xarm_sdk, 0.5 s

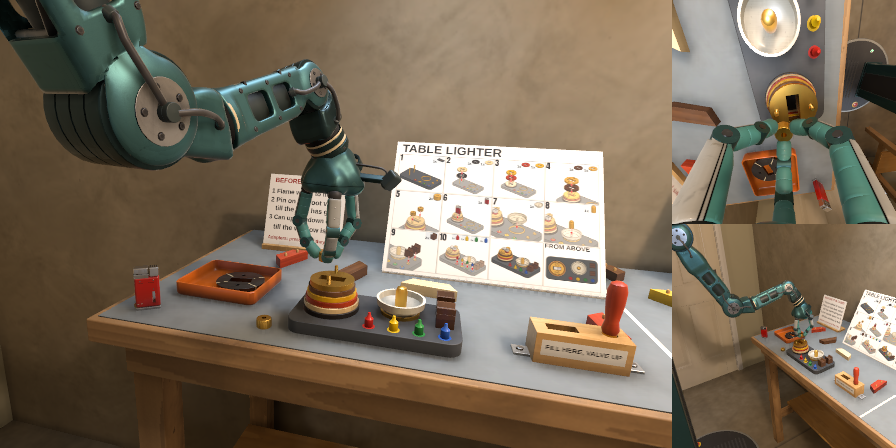R 546 -57 107, -5 2 -100, -87 48 6, 17, tips 0 -17 152, 14 8 152, -15 8 152. Base. Camera -19 -307 300, 90 37 -24, 39 -92 4
arm.set_servo_cartesian([546.4, -56.5, 106.6, 176.7, -0.3, -118.8])
arm.set_gripper_position(98)
arm.move_thumb(0.0, -17.0, 151.8)
arm.move_index(14.3, 8.3, 151.8)
arm.move_middle(-14.7, 8.5, 152.0)
base.move(0.0, 0.0, 0.0)

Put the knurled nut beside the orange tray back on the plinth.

arm.set_servo_cartesian([554.8, -71.3, 94.6, 176.6, -0.3, -118.7])
arm.set_gripper_position(11)
arm.move_thumb(0.0, -9.9, 148.7)
arm.move_index(6.2, 3.2, 147.7)
arm.move_middle(-5.9, 2.3, 147.6)
